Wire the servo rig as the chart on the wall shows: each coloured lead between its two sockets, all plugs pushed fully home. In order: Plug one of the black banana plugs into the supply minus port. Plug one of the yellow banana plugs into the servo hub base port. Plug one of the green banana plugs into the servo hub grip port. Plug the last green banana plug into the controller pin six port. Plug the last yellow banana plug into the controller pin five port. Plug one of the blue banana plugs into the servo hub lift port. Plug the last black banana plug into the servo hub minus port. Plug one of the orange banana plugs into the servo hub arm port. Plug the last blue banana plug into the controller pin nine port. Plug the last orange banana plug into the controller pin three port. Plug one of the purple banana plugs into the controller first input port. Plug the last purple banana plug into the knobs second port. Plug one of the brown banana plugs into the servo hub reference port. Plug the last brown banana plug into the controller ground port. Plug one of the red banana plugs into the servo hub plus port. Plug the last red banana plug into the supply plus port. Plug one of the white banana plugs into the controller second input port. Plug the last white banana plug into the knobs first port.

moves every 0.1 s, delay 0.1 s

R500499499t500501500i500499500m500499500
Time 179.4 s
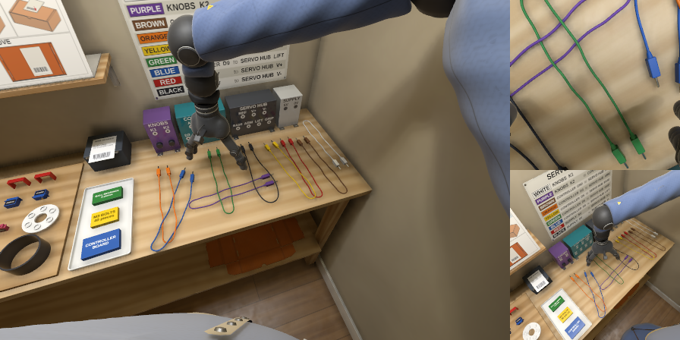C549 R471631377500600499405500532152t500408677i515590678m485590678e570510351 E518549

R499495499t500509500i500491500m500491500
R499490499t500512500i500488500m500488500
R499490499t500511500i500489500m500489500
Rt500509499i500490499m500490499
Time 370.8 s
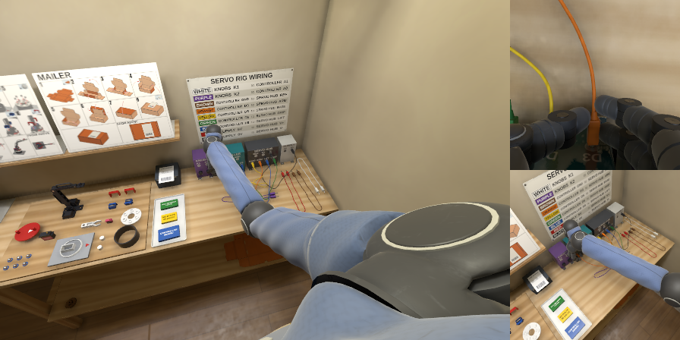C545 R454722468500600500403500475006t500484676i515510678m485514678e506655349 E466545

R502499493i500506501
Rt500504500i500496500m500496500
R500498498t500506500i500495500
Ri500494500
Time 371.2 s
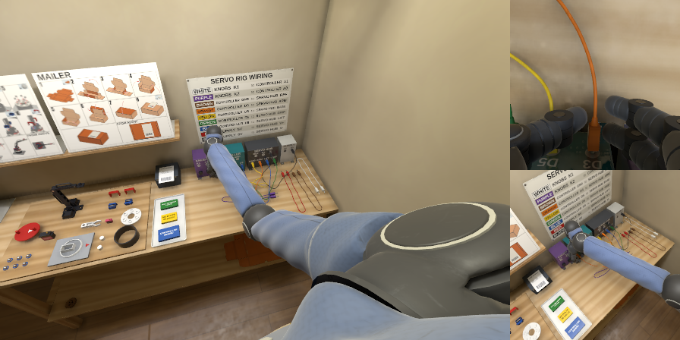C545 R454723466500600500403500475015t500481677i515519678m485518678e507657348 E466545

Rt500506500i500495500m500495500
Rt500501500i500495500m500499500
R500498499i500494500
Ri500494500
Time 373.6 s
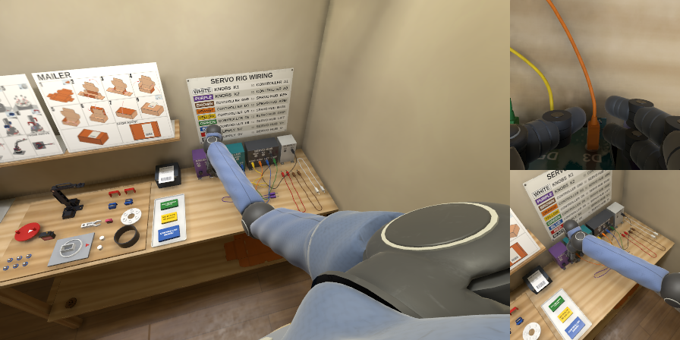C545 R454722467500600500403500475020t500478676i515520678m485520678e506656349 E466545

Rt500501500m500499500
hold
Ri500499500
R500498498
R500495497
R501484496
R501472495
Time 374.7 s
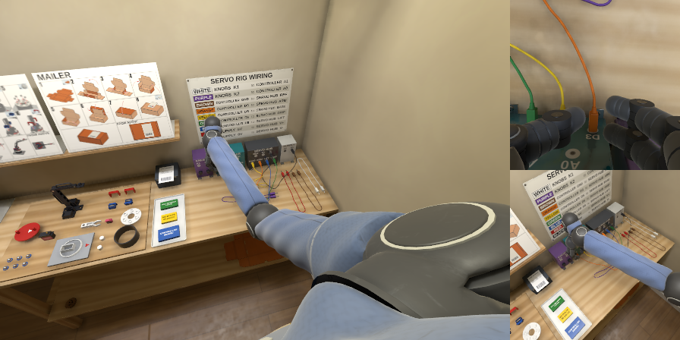C545 R455708465500600501403500475019t500479677i515520678m485520678e511658349 E466545

R525490488499514500500e520506500
R529500487499517500500e522508498
R531504487499518500500e523509496
R530505486499518500500
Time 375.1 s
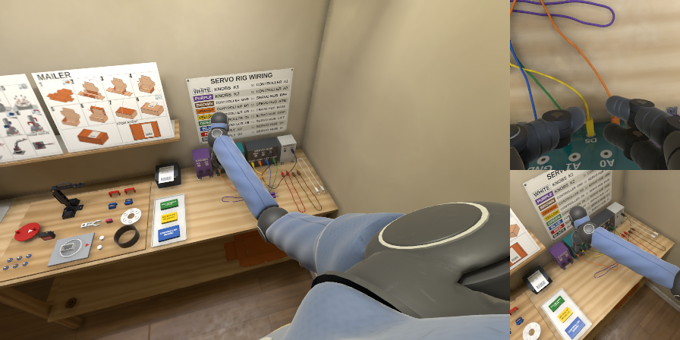C545 R465702460499600501400499495019t500479677i515520678m485520678e520662347 E466545

R531504487499518500500
R530504487499518499500
R531504487500518499500
R530504487500518500500
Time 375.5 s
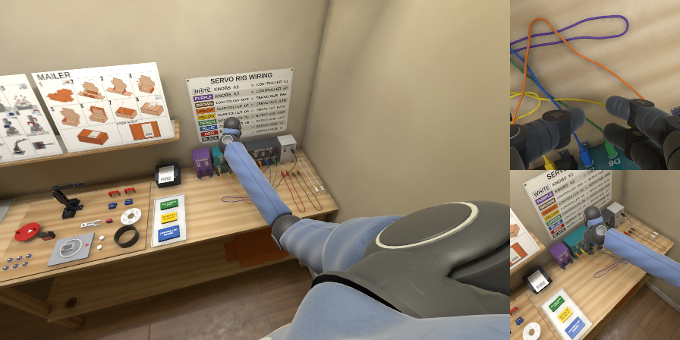C545 R478705455499600500403499523019t500479677i515520678m485520678e532667344 E466545

R531504487499518500500
R530504486499518500500
R530504487499518500500
R530504487499517499500e525502496
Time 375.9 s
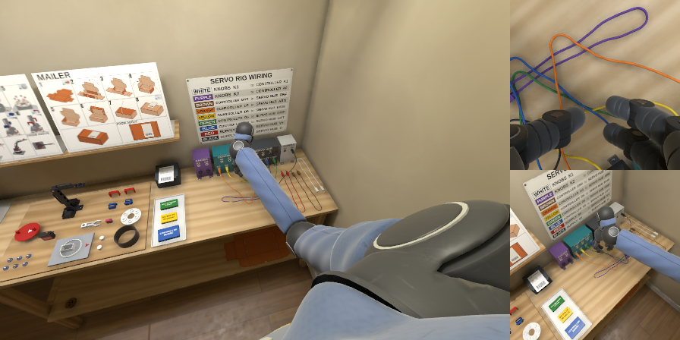C545 R492707449499600501413499549019t500479677i515520678m485520678e544671339 E466545

R530505486499517499500e527502496
R530504487500518500500e525502494
R530504487500518500500e521504491
R530503487499518500500e517505487
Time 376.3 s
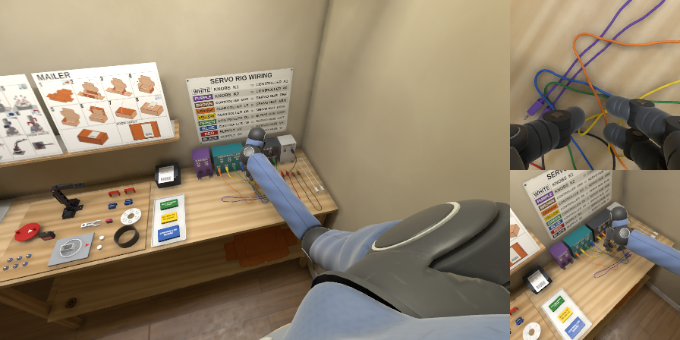C545 R505710444499600501430499571019t500479677i515520678m485520678e557673335 E466545

R530504486499518500500e515507485
R530504487500517499500e515506484
R530504487500517499500e514506485
R529504488500517500500e513505486
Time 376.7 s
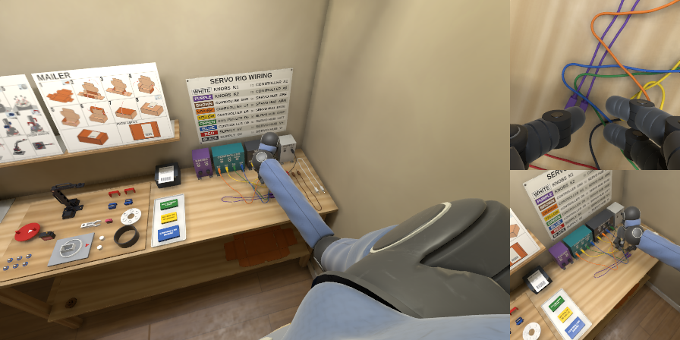C545 R519712439500600501452499587019t500479677i515520678m485520678e565676328 E466545

R523504489499514500500e509504489
R516501492499509499500e505502493
R507500496500505499500e502501498
hold
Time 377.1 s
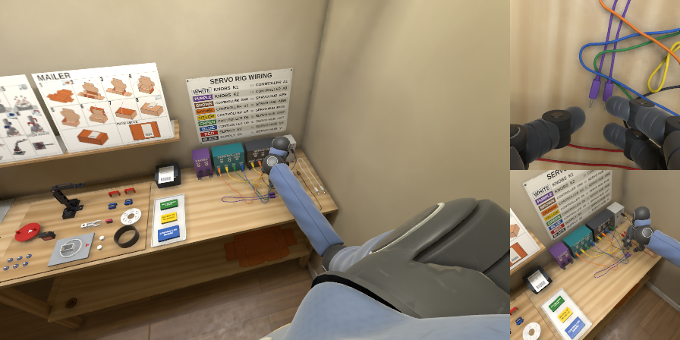C545 R529714435500600500471500596019t500479677i515520678m485520678e570678323 E466545

R500498499
hold
R500498498
hold
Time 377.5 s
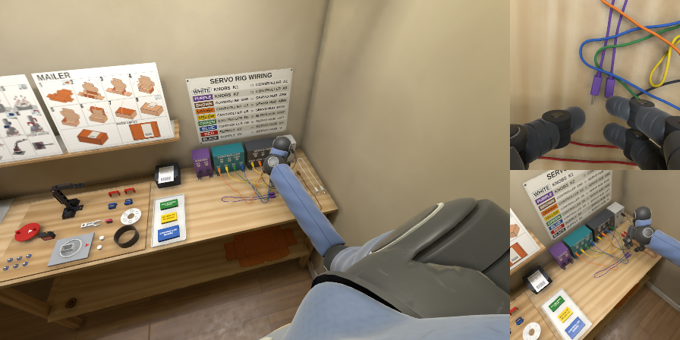C545 R530714435500600500473500596019t500479677i515520678m485520678e571678323 E466545

R500499498500500498500
R501500498500501493500e508494508
R502501498499501488500e513492511
R503502499499502485500e513492512
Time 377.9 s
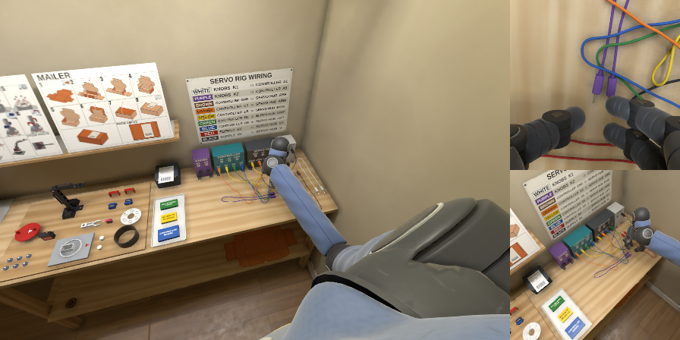C545 R530715434505600500473501596019t500479677i515520678m485520678e574677324 E466545

R502503498499502485500e506495508
R501501498499502488500e497499502
R501500498499501491500e488504496
R501500498500501492500e481509491
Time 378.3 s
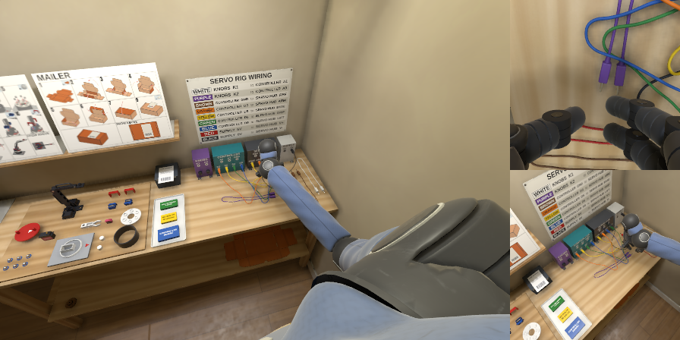C545 R532716434527596498477509597019t500479677i515520678m485520678e578674327 E466545

R501500498500501493500e474512488
R501500498500500496500e472511488
R500500498e481507492
Re493502498
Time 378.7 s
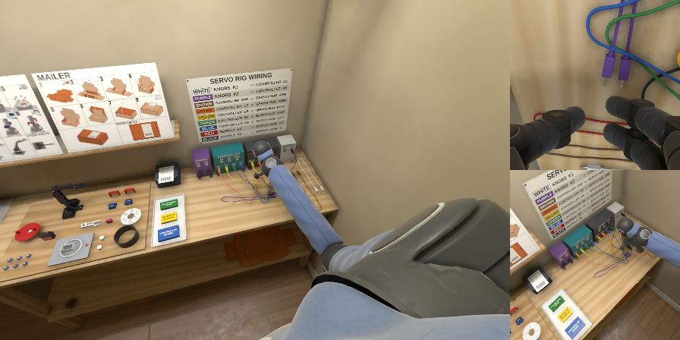C545 R533717434537593497479512597019t500479677i515520678m485520678e569678323 E466545

hold
hold
hold
R501501499502501503500
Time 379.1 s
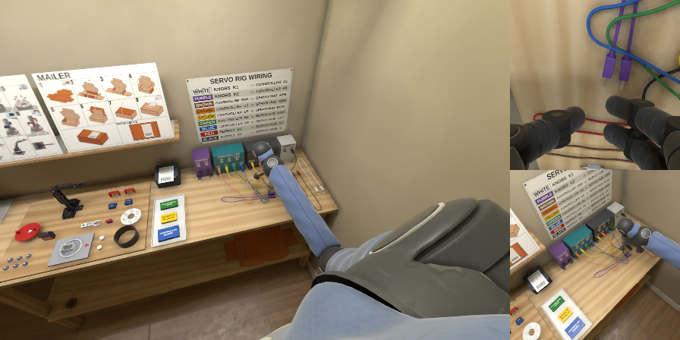C545 R533717434537593497479512597019t500479677i515520678m485520678e567679322 E466545

R503505498503502507500
R504507497502502510500
R504508498503502511500
R504509498503502511500
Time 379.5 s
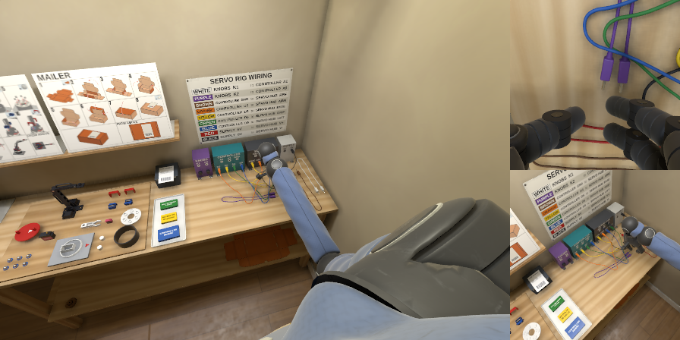C545 R534720433527596498480507598019t500479677i515520678m485520678e564682316 E466545

R504509498503502510500
R502509498503502507500
R501509498502501504500
R501510498
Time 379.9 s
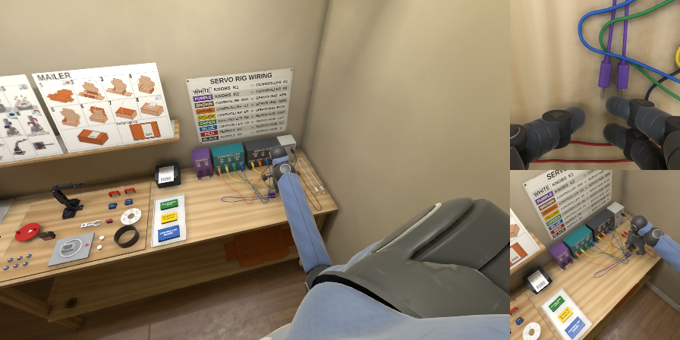C545 R535725433512599501483501599019t500479676i515520678m485520678e555685308 E466545

R500510498501501500500
R500506496501504500500
R499501493500508500500
R499498491500510500500
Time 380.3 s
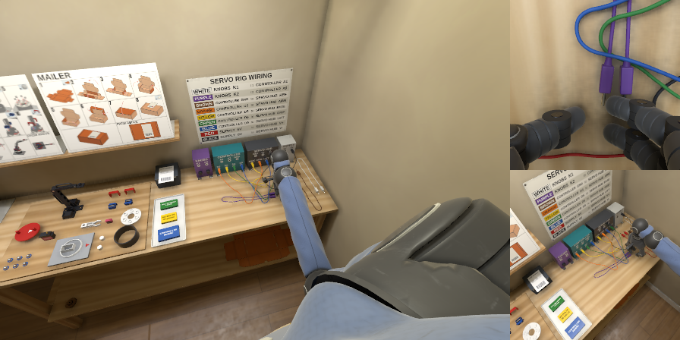C545 R535729433510599502486500599019t500479677i515520678m485520678e554686306 E466545

R499498491500509500500
R498498492500509500500
R498498492500510500500
R498498492500510500500
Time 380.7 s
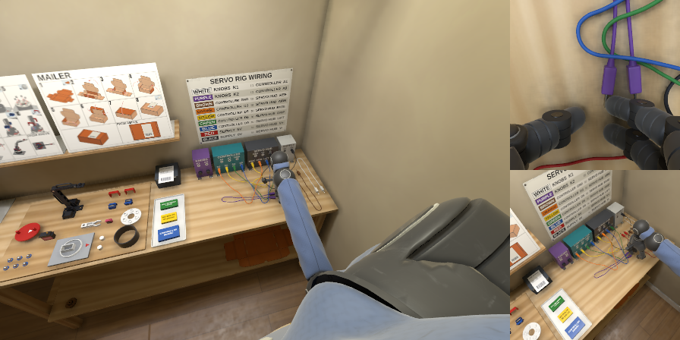C545 R535729429511599500500500600019t500479677i515520678m485520678e556687304 E466545

R497499492500509500500
R497499492500509500500
R497498492500510500500
R496498492500510500500
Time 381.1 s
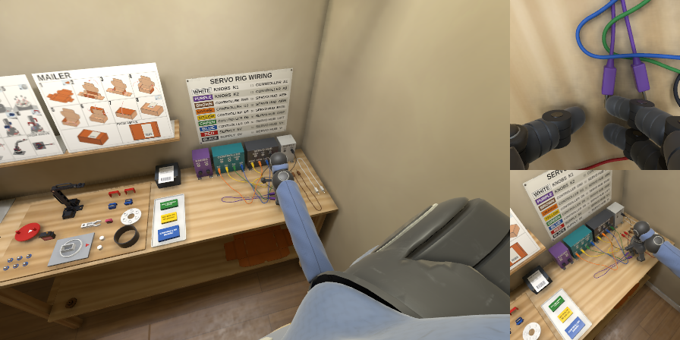C545 R534729426511599499515499599019t500479676i515520678m485520678e557687303 E466545

R496499493500509500500
R496499493500509500500
R496498493500510500500
R495498493500510500500
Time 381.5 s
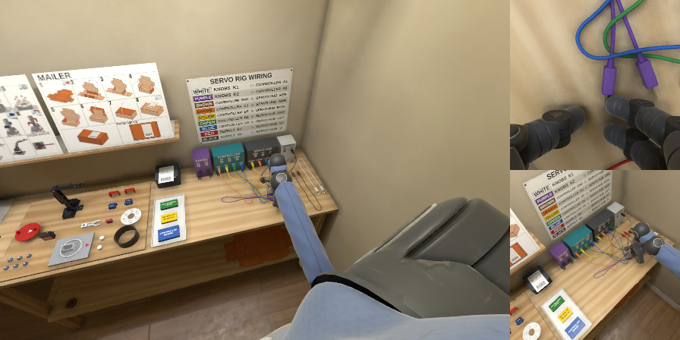C545 R532729423510599497530499595019t500479677i515520678m485520678e558687302 E466545

R496497494500508500500
R498490497
R500484500
R499482505501500503500
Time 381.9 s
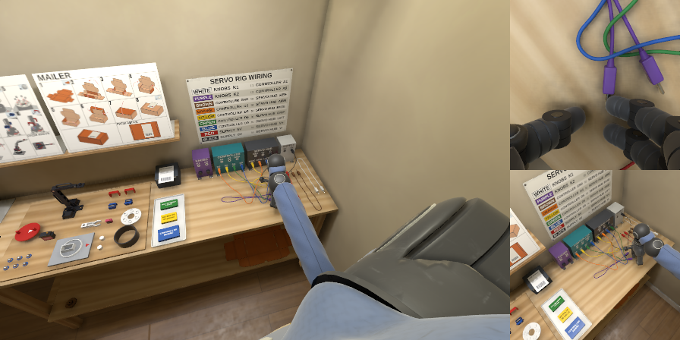C545 R531727422510599496540499591019t500479677i515520678m485520678e560687302 E466545

R498483509502500506500
R496487509503501506500
R496491507502501505500
hold
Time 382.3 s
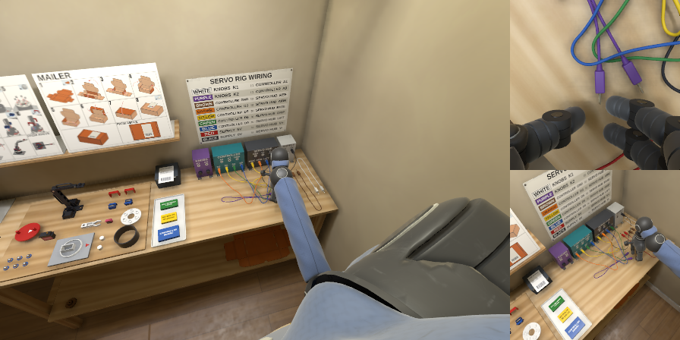C545 R529721425503600499541500591019t500479677i515520678m485520678e553687303 E466545

R500497500501500501500
hold
hold
R494499501500496499500
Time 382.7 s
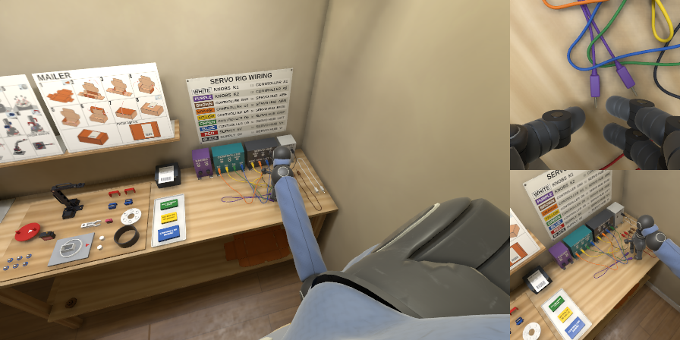C545 R529720426500600500541500591019t500479677i515520678m485520678e551687303 E466545

R488500504500492499500
R486502505500490500500
R487506505500490500500
R492513502501494500500
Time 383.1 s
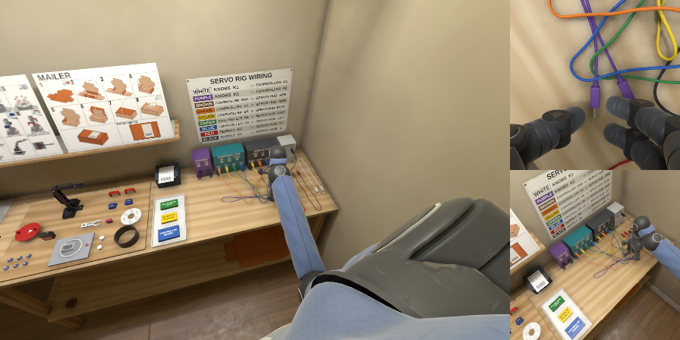C545 R525721428501600500532500595019t500479676i515520678m485520678e549687305 E466545

R497518500
R500517499
R500513499
R499507498500500500500
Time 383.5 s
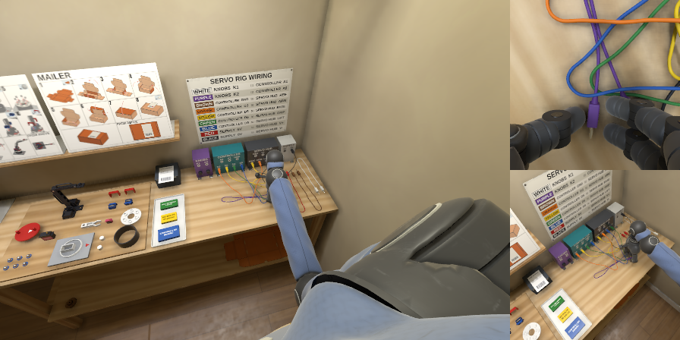C545 R523729429501600500527500596019t500479677i515520678m485520678e547687304 E466545

hold
Rt500504500i500497501m500495500
hold
hold
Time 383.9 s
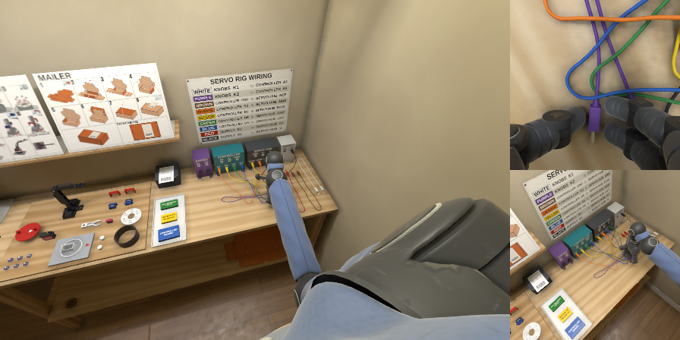C545 R523730430500600500527500596017t500479676i515518677m485519678e546687304 E466545

Rt500504500i500501500m500495500
Rt500504500m500495500
R499503498t500501500m500495500
Rt500502499i500498500m500498499
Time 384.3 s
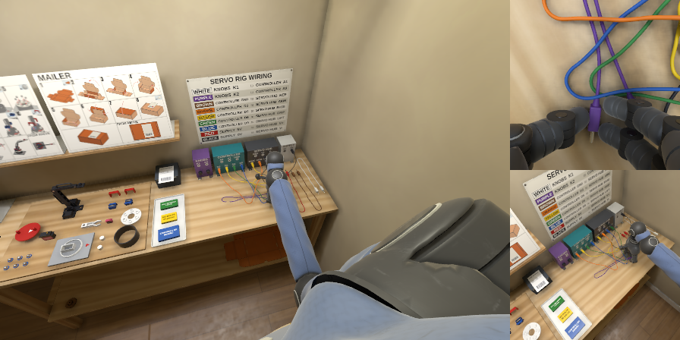C545 R523730430500600500527499596010t500483676i515518677m485514678e546687304 E466545

Rt500505498i500495499m500496498
Rt500508497i500493499m500494497
hold
Ri500494499
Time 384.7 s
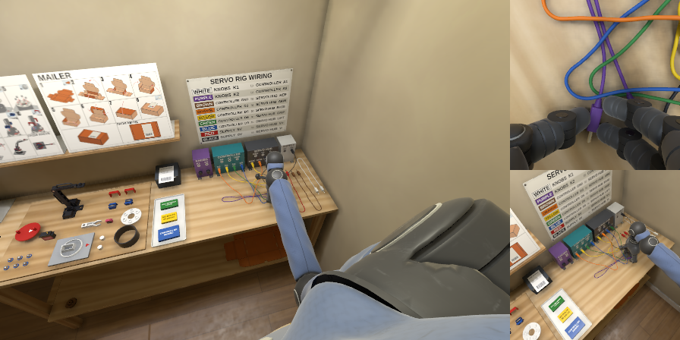C545 R523730430501600500527500596008t500484676i515517677m485513678e546687304 E466545

hold
hold
R499501497t500505498i500495499m500496498
R499500497t500501499i500499500m500500499
R499499497t500496500i500502500m500505500
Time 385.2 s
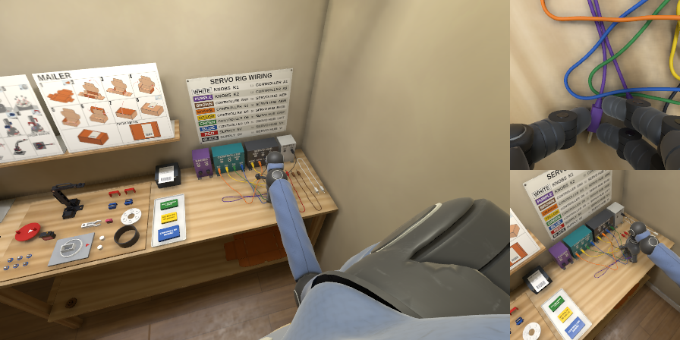C545 R523730430500600501527499596007t500485676i515516677m485513678e546687304 E466545

Rt500494501i500503501m500506501
R499498498500501500500t500494501i500503501m500507501
R500498499500503500500t500497501i500503501m500504501
R500498500500504500500i500503501
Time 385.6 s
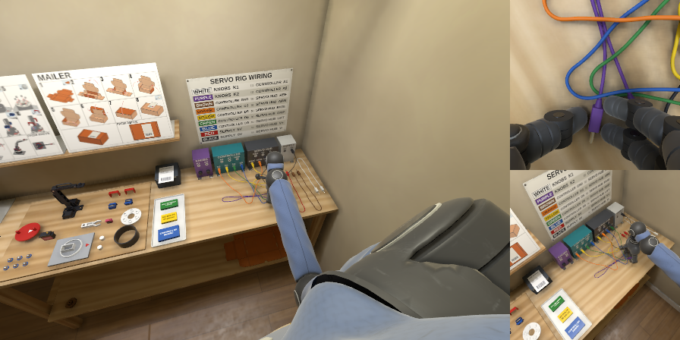C545 R523729429500600501528499596016t500480676i515518678m485518678e547687303 E466545

R501498500500503500500
R501500500500503500500i500501500
R500503499i500499500
R500503499500501500500i500499500
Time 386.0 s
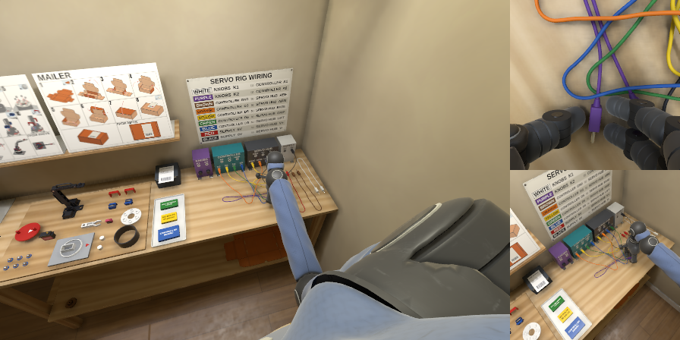C545 R524730430500600500533500594019t500478677i515520678m485520678e547687304 E466545

Rt500504500i500495500m500495500
Rt500505500i500495500m500494500
Ri500495500
Rt500506500i500494500m500494500
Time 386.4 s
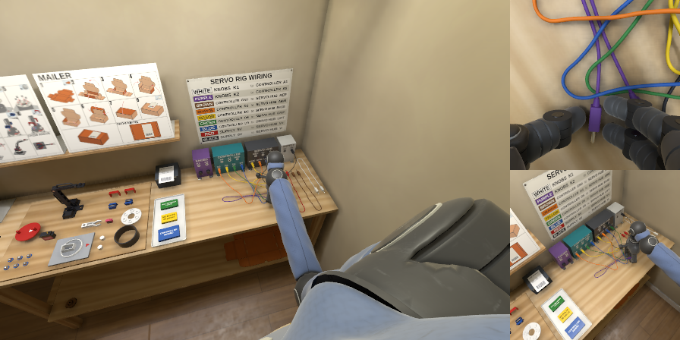C545 R524730430500600500534500594015t500480677i515517678m485518679e547687305 E466545

Ri500494500m500494500
Rt500506500i500494500m500494500
Rt500503499i500498499m500498499
Rt500507498i500495498m500495498
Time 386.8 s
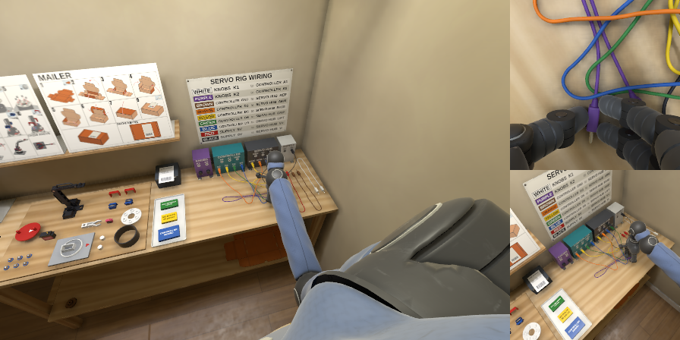C545 R524729430500600500534500594008t500482678i515513679m485513679e547687305 E466545

Rt500511496i500492497m500492497
Rt500512496i500491497
Rm500492497
hold
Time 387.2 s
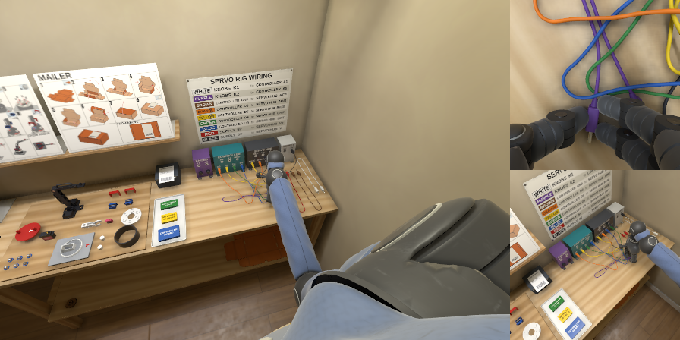C545 R524730430500600499534501594007t500482677i515511679m485511678e547687305 E466545

hold
hold
R501496499
R503490498501499499500
R512487493501496500500t500510496i500493497m500494497
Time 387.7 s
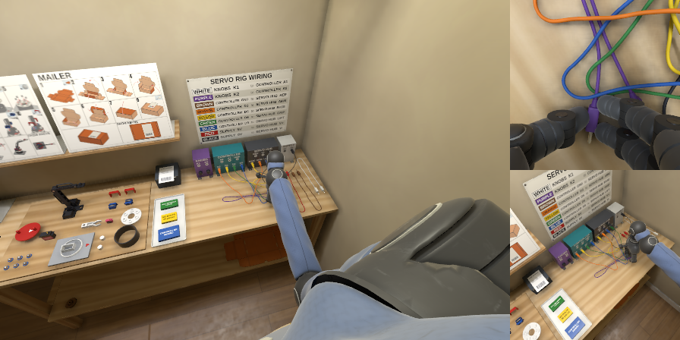C545 R524729430500600500534500594006t500483677i515512679m485511678e547687305 E466545

R522488489501494500500t500509497i500494498m500495498
R525489488500492500500
R522489490500490500500
R512488495500487499500i500493497m500494498
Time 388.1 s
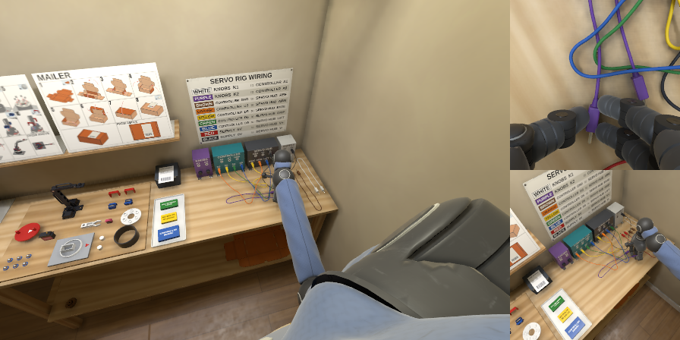C545 R532725426500600500525500597006t500483677i515512679m485511678e549688301 E466545

R502486500500485499500
R496483504501484499500
R492482506501483500500
R490482506500483500500t500510496m500493497
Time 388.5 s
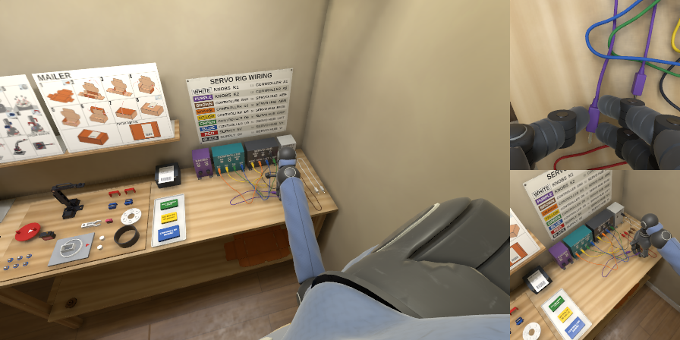C545 R534719426500600501503499600006t500483677i515512679m485512678e548688301 E466545

R490483505500483500500t500509497m500494498
R490483506501482500500t500510496m500493497
R490483505501482500500i500492497
R489483505501483500500t500511496m500492497
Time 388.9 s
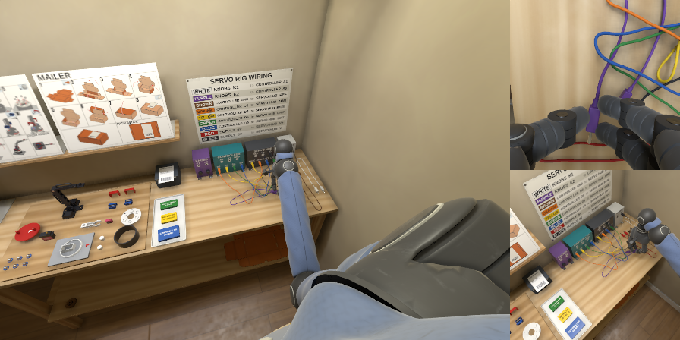C545 R530712430500600502476498597006t500483677i515512679m485511678e543686305 E466545

R487484506501483500500
R483488507501483500500
R480491507500484500500t500509497m500494498
R477494507500484499500t500504499i500496499m500496499
